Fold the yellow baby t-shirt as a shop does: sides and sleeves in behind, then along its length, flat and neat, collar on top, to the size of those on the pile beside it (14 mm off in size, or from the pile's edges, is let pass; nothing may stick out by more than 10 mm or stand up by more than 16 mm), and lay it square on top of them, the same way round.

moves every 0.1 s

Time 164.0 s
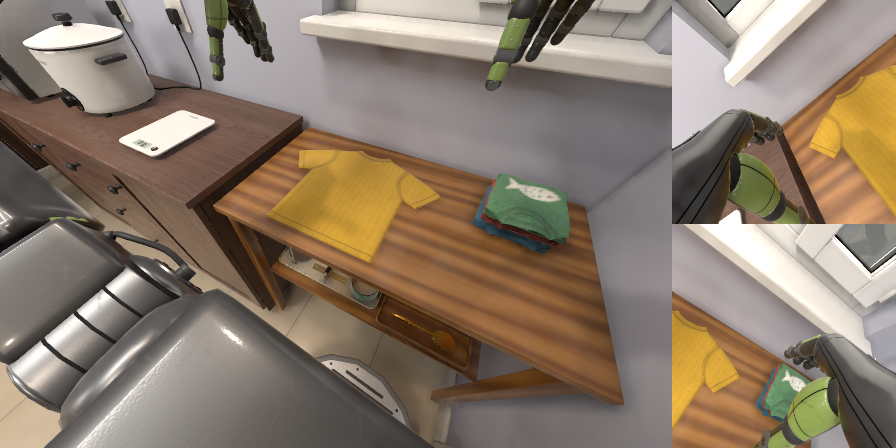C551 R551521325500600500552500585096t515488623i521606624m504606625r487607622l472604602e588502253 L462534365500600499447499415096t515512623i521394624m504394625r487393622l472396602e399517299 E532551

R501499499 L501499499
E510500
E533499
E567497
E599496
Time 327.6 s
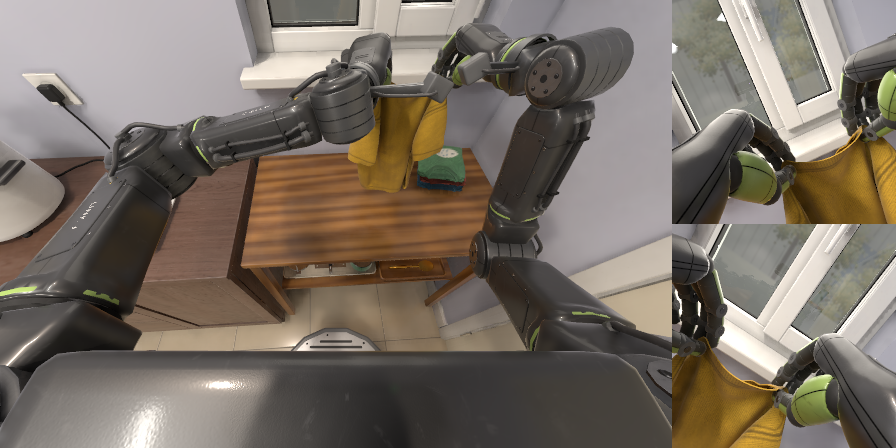C558 R552554361481582555488443581000t516544622i522556625m504556624r487552622l473554609e579597291 L526555358535571560499565424000t516457622i521443624m504444624r488447622l472444609e434559310 E500557

hold
hold
hold
hold
hold
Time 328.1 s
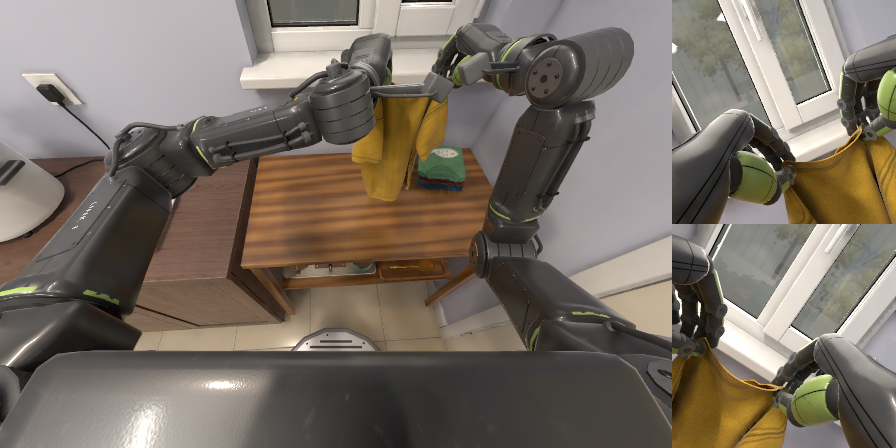C558 R552553361481582555488443581000t516544622i522556625m504556624r487552622l473554609e579597291 L526555358535571560499565424000t516457622i521443624m504444624r488447622l472444609e434559310 E500557

hold
hold
hold
hold
hold
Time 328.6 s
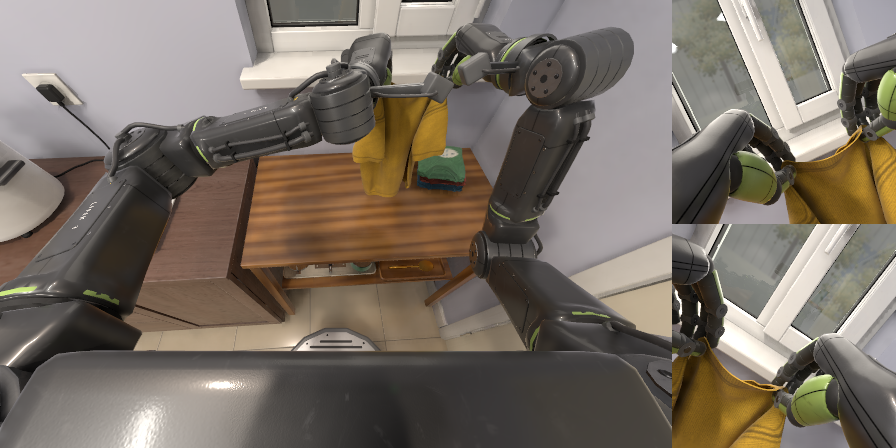C558 R552553361481582555488443581000t516544622i522556625m504556624r487552622l473554609e579597290 L526555358535571560499565424000t516457622i521443624m504444624r488447622l472444609e434559310 E500557

hold
hold
hold
hold
hold
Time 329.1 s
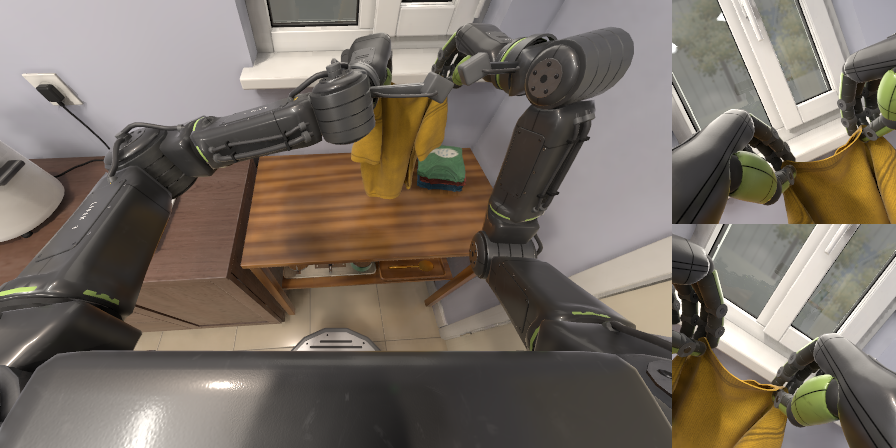C558 R552553361481582555488443581000t516544622i522556625m504556624r487552622l473554609e579597290 L526555358535571560499565424000t516457622i521443624m504444624r488447622l472444609e434559310 E500557

hold
hold
hold
hold
hold
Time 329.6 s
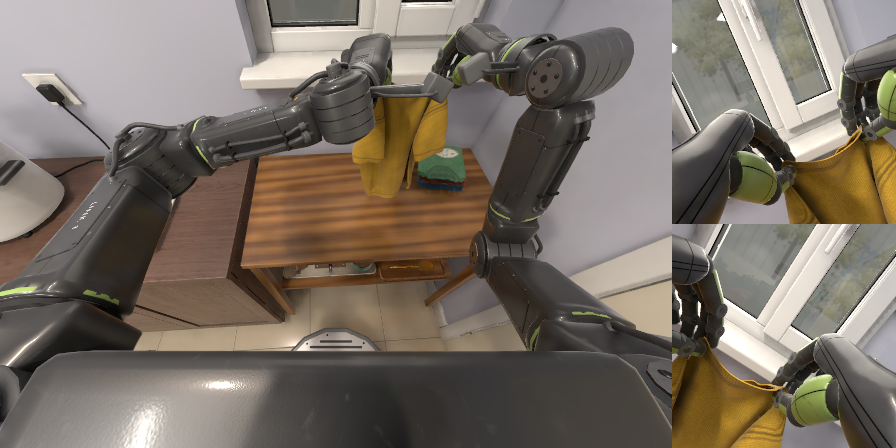C558 R552553361481582555488443581000t516544622i522556625m504556624r487552622l473554609e579597290 L526555358535571560499565424000t516457622i521443624m504444624r488447622l472444609e434559310 E500557

hold
hold
hold
hold
hold
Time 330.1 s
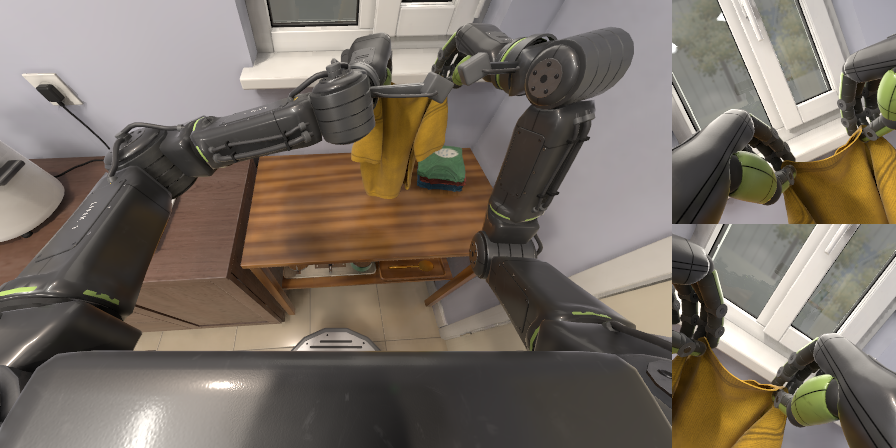C558 R552553361481582555488443581000t516544622i522556625m504556624r487552622l473554609e579597290 L526555358535571560499565424000t516457622i521443624m504444624r488447622l472444609e434559310 E500557

hold
hold
hold
hold
hold
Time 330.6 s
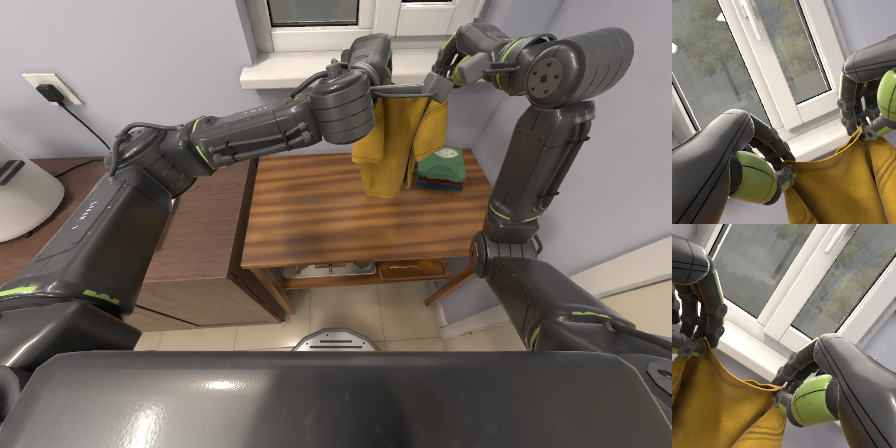C558 R552553361481582555488443581000t516544622i522556625m504556624r487552622l473554609e579597290 L526555358535571560499565424000t516457622i521443624m504444624r488447622l472444609e434559310 E500557

hold
hold
R492498492498500500500 L492498492498501501500
R484498485496499500500 L484498486496501501500
R480498481496499500500 L480498483495501501500
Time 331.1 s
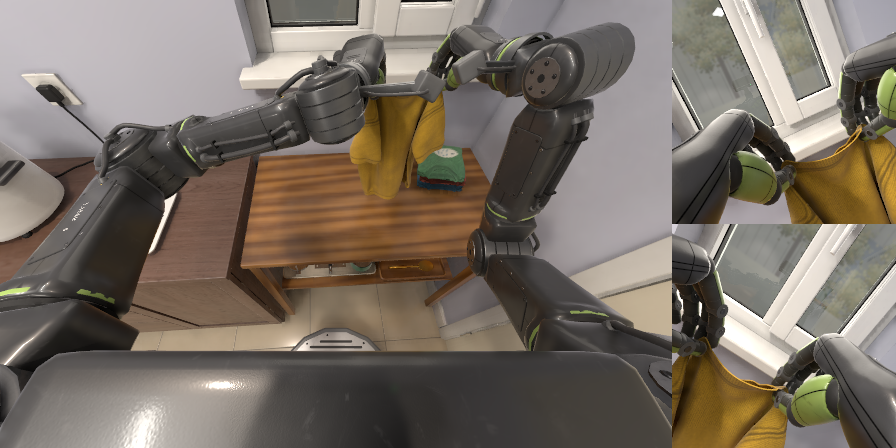C558 R548554358481583552488445583000t516544622i522556625m504556624r487552622l473554609e577596291 L523555355535574558498563422000t516457622i521443624m504444624r488447622l472444609e431559309 E500557

R480499481496499500500 L480499483495501501500
R482499482495499500500 L481499483495502502500
R482499482494498500500 L482499483494502502500e483494496
R481499482494498500500e497492507 L482499483493502502500
R481499481494498500500e504489506 L481499484493502502500
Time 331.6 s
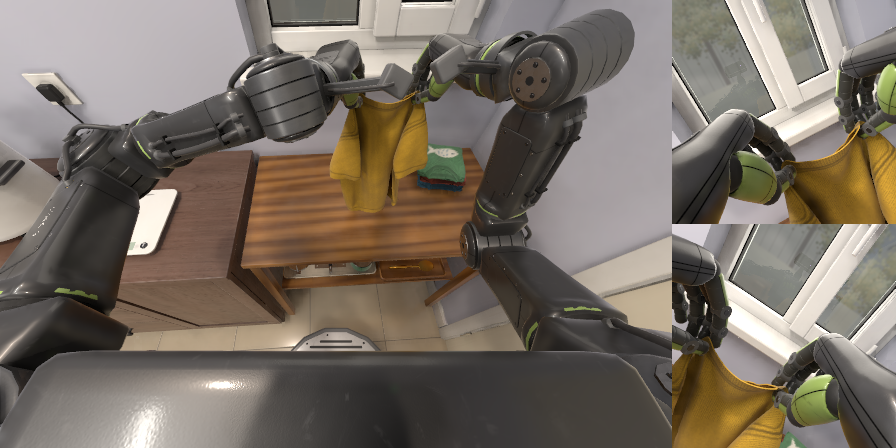C558 R537554347479588542485454588000t516544622i522556625m504556624r487552622l473554609e574594295 L512555345534581547493552415000t516457622i521443624m504444624r488447622l472444609e422557307 E500557

R482499482494499500500e507488507 L482500484494502502500
R482501482494499500500e506488507 L482501483494501502500
R483501483494498500500e505488507 L483501484493502502500
R483501483494498500500e503488506 L483501485492502502500
R484502484493498500500e501489506 L484502486492502503500
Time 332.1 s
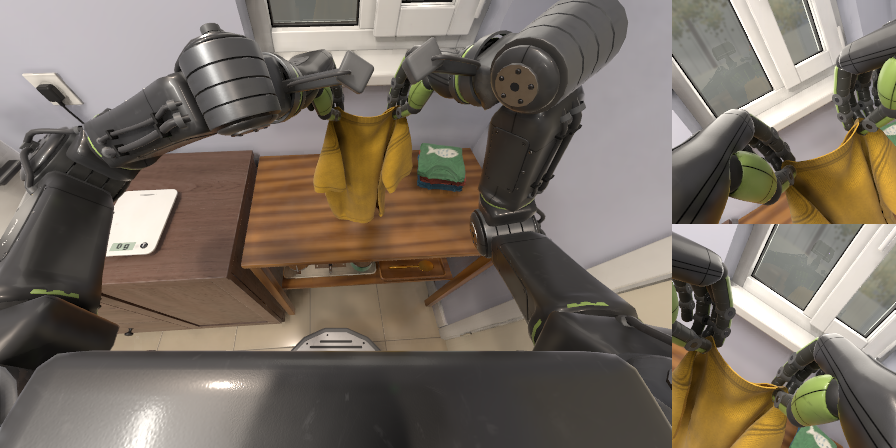C558 R528556338478592532483464592000t516544622i522556625m504556624r487552622l473554609e577587298 L502557337533588535488541409000t516457622i521443624m504444624r488447622l472444609e414556304 E500557

R485502485493498501500e506486506 L485502486493502503500
R486503486493498501500e511484505 L486503487493502502500
R487503487493498500500e511484505 L487503488492502502500t500494498
R488503488493499500500e508485505 L488503489492502503500
R489504489493499501500e505489504 L489504490492502503500
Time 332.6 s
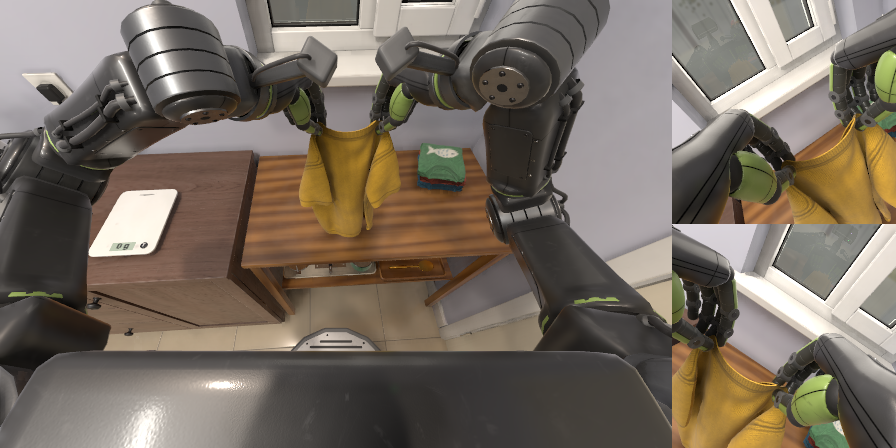C558 R521558331477596518480477595000t516544622i522556625m504556624r487552622l473554609e581579302 L494559330529593521483527405000t516457622i521443624m504444624r488447622l472444609e408554301 E500557

R490505491493498501500e503492502 L491505491492502503500
R492505492493497500500e502494501 L492505493491502502500
R494506494492498500500e502496501 L494505495491503502500
R496507495492498500500e501498501 L496507496492503503500
R498508497493498501500e506500498 L498508497493502503500
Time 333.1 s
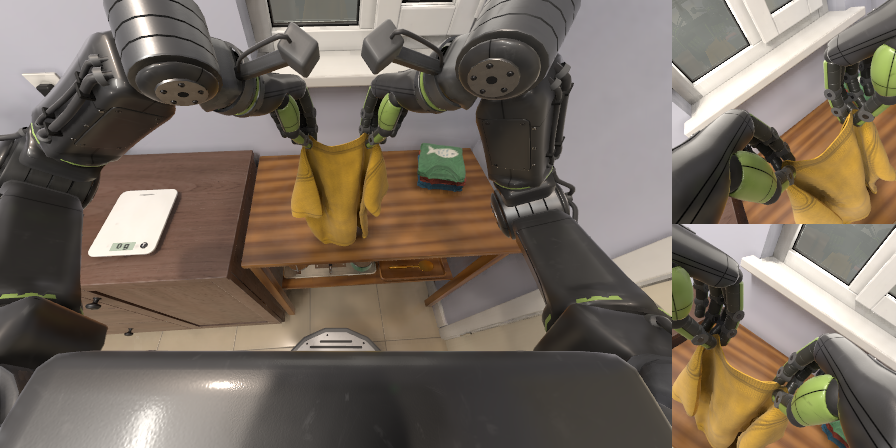C558 R517562327476597504477491597000t516544622i522556625m504556624r487552622l473554609e582576302 L491563327525597505478510403000t516457622i521443624m504444624r488447622l472444609e405554299 E500557

R499508498495499501500e507500497 L499508498494501502500
R500505499 L500505499496501501500
R500501499499500500500
hold
hold
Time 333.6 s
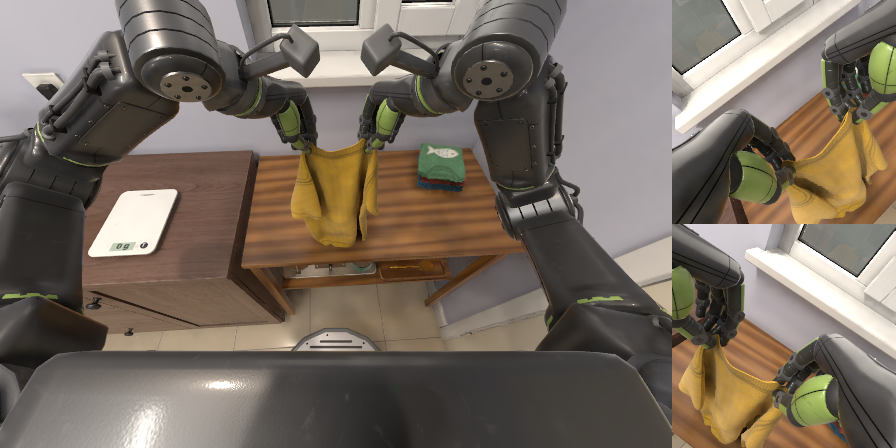C558 R517564327476597500476495597000t516544622i522556625m504556624r487552622l473554609e584576302 L490565327524597499477505403000t516457622i521443624m504444624r488447622l472444609e405555299 E500557

hold
L501499499
R501499499 L502499499
hold
hold
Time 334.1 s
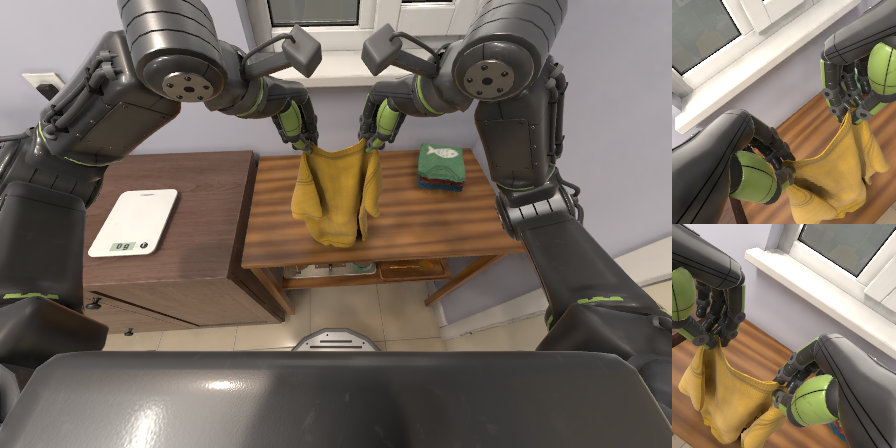C558 R517564327476597500476494597000t516544622i522556625m504556624r487552622l473554609e584576302 L491565327524597500477505403000t516457622i521443624m504444624r488447622l472444609e405555300 E500557

hold
hold
hold
hold
hold
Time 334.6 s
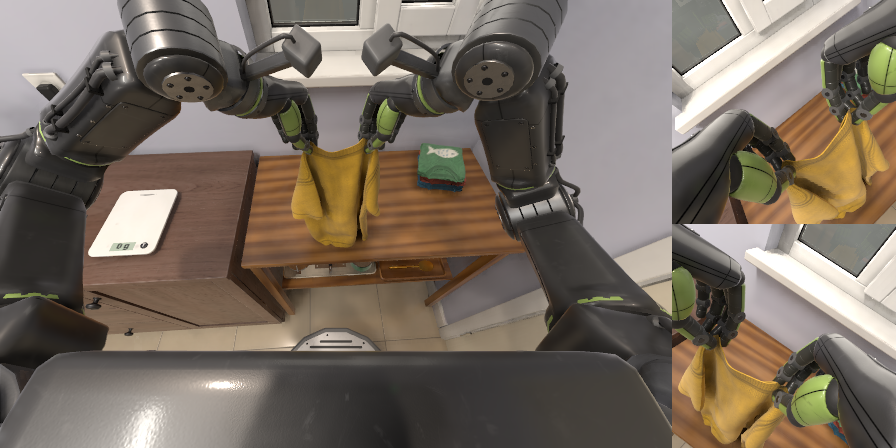C558 R517564327476597500476494597000t516544622i522556625m504556624r487552622l473554609e584576302 L491565327524597500477505403000t516457622i521443624m504444624r488447622l472444609e406555300 E500557

hold
hold
hold
hold
R501500499500501501500e504499499 L500499499500498499500
R502500499499503502500e507497498 L499500499499496498500
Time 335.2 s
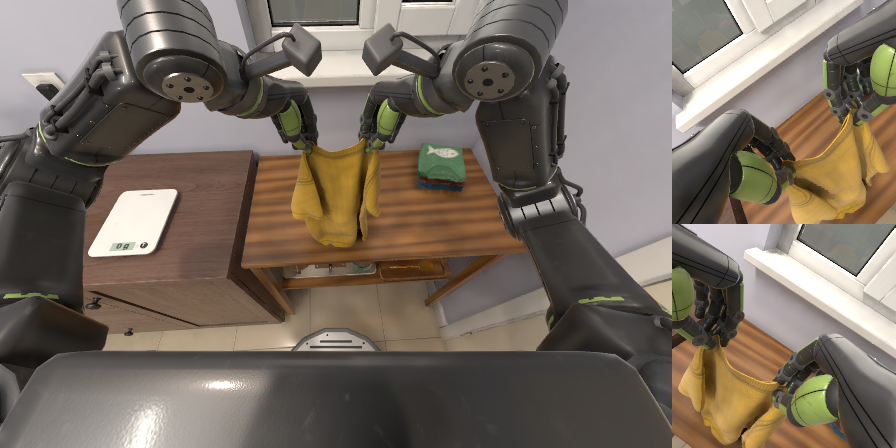C558 R517564327475597500478495597000t516544622i522556625m504556624r487552622l473554609e585575301 L491565327525597500479505402000t516457622i521443624m504444624r488447622l472444609e406555300 E500557

R503501499498505502500e508497498 L499501499499495498500
R502501499498506503500e507497498 L498501499499494497500
R502501499498507503500e507498498 L497502499498493497500
R503501499498507503500e508497498 L497501499498493497500
R503501499498507503500 L498501499498493497500
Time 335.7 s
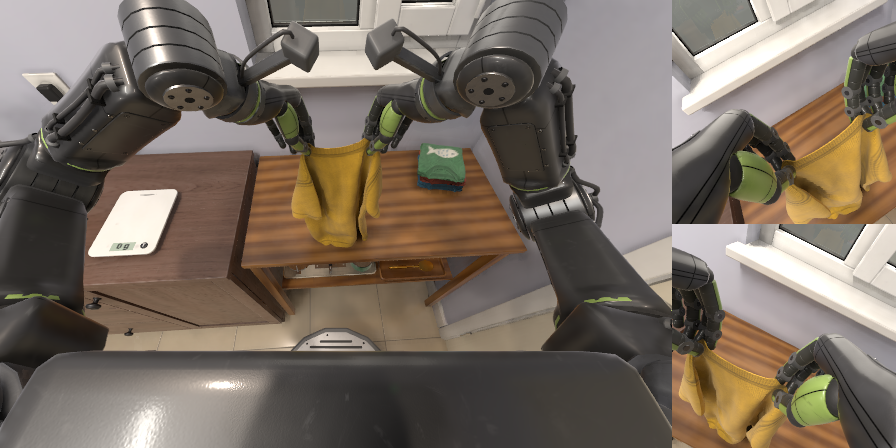C558 R518565327470595499488497599000t516544622i522556625m504556624r487552622l473554609e589574300 L490566327530595500490503401000t516457622i521443624m504444624r488447622l472444609e405557299 E500557

R502501499498506503500e507497498 L498501499498494497500
R502501499499506503500 L498501499498495497500
R502501499499505502500e508496498 L498501499499496498500
R501500499 L499500499499497499500
hold
